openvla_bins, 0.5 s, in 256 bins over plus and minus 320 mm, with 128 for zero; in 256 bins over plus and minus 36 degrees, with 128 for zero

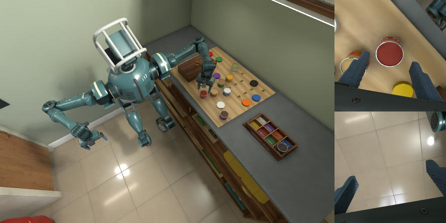R -463 211 995, 8 51 86, 86 -47 20, 110. L 259 -156 1059, 10 52 85, -86 -38 33, 66. Base. Camera 947, -10 -51 -86

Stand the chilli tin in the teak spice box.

128 128 128 128 128 128 255 130 132 133 128 128 128 152 127 128 128
